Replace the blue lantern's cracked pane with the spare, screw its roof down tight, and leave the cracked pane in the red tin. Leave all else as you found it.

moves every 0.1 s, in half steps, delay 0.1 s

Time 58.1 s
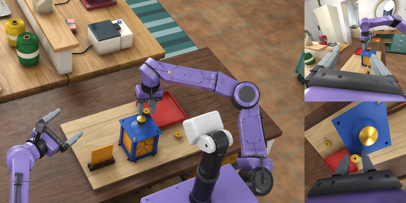C546 R533855579500600500400500492038e614802558 L468815525558507581577529443094e453848406

R500500502500632500500
R500500500500632500500
R500500500500632500500
R500500500500632500500
R500500500500632500500
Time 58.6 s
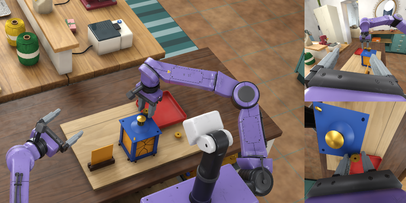C546 R533856579501600500437500578038e614801558 L468815525558507581577529443094e453848406

R502500500500632500500
R502500500500632500500
R500500500500634500500
R500500500500634500500
R500500500500632500500
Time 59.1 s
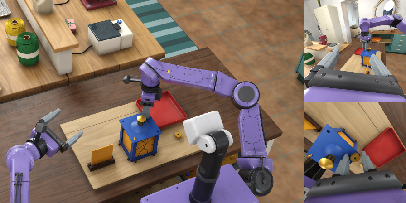C546 R533856579500600500528500596038e614801558 L468815525558507581577529443094e453848406

R500500500500632500500
R500500500500632500500e500492494
R500500498500632500500
R500500498500632500500
R500500500500632500500
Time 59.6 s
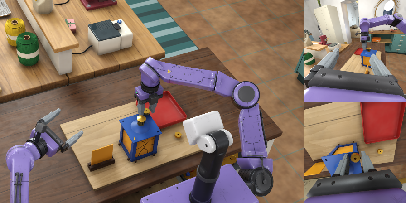C546 R533856579500600500595500531038e614800557 L468815525558507581577529443094e453848406

R500498500500632500500
R502498500500634500500
R502500500500634500500
R500500500500632500500
R500500500500632500500
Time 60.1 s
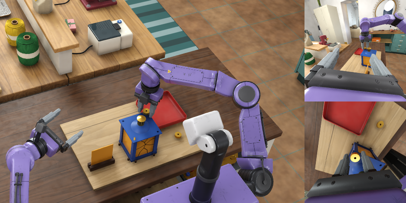C546 R533856579500600500579500439038e614799556 L468815525558507581577529443094e453848406

R500500500500632500500
R500500500498632500500
R500500500498618500474
R500498500500548500500
R500500500500464500500
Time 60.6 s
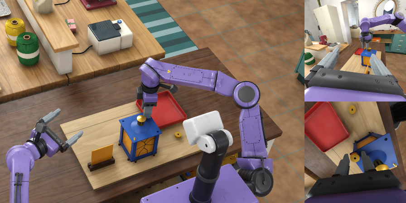C546 R533856579500600500500500400026e614798555 L468815525558507581577529443094e453848406

R500500500500402500500
R500500500500376500500
R500500500500370500500
R500500500500368500500
R500500500500368500500
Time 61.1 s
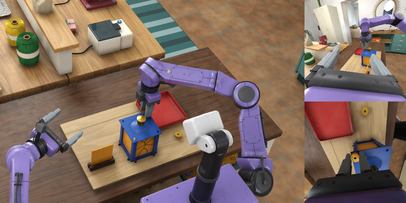C546 R533856579500600500565500424026e614800556 L468815525558507581577529443094e453848406

R500500500500368500500e500498498
R500500500500368500500
R500500500500366500500
R500500500500366500500
R500500500500368502500
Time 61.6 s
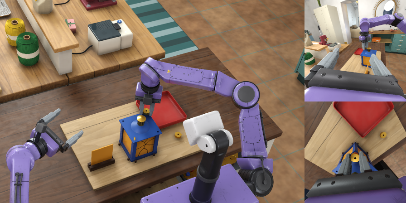C546 R533856579500600500600500510026e614800557 L468815525558507581577529443094e453848406

R500500500500368502500
R500500500500368500500
R500500500500368500500
R500500500500368500500
R498500500500368502500
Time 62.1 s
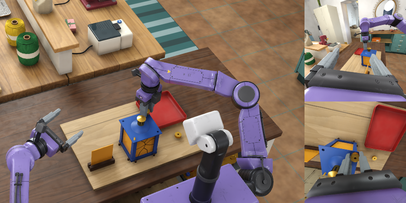C546 R533855579501600500549500587026e614801557 L468815525558507581577529443094e453848406

R498500500500368500500
R498500500500366500500
R498500500500366500500
R498500500500366500500
R498500500500368500500
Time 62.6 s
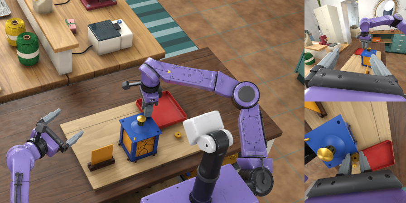C546 R533855579501600500456500590026e614802558 L468815525558507581577529443094e453848406

R498500500500368500500
R500500498500368500500
R500500498500368500500
R500500498500368500500
R500500498500368500500
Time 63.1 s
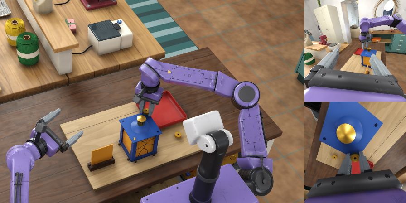C546 R533855579500600501401500515026e615802558 L468816525558507581577529443094e453848406

R500500498500374500500
R500500498500410500500
hold
hold
R500500498500496500500
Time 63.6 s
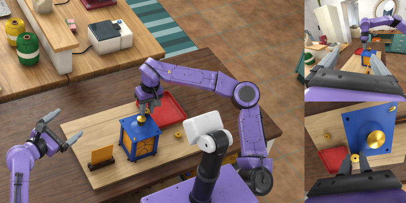C546 R533855579500600501414500449026e615802559 L468816525558507581577529443094e453848406

hold
hold
hold
R500500498500544500512
R500500498500586500500
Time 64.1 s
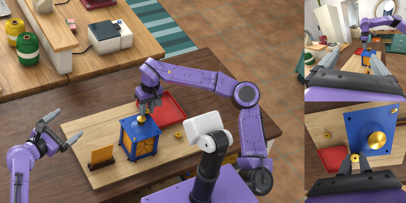C546 R533855579500600500412500452037e615802559 L468815525558507581577529443094e453848406

R500500500500620500500
R500500500500630500500
R502500502500632500500e498494494
R502500500500632500500
R500498500500632500500
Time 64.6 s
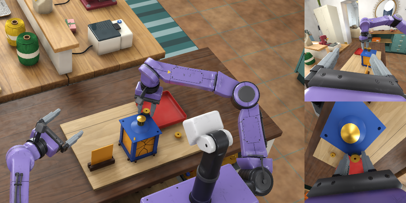C546 R533856579501600500409500540038e614802558 L468816525558507581577529443094e453848406

R500498500500634500500
R500498500500634502500
R500500500500632502500
R500500500500632500500
R500500500500632500500
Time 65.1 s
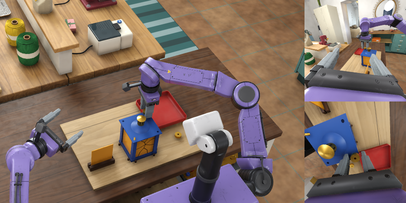C546 R533855579500600500482500598038e614802558 L468815525558507581577529443094e453848406

R500500500500634500500
R500500500500632500500
R502500500500632500500
R502500500500632500500
R500500500500632500500e498490494
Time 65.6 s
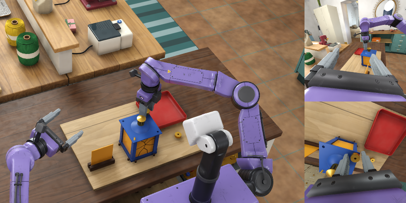C546 R533855579500600500571500571038e614801557 L468815525558507581577529443094e453848406

R500500500500634500500
R500500498500634500500
R500500500500632500500
R500500500500632500500
R500500500500632500500
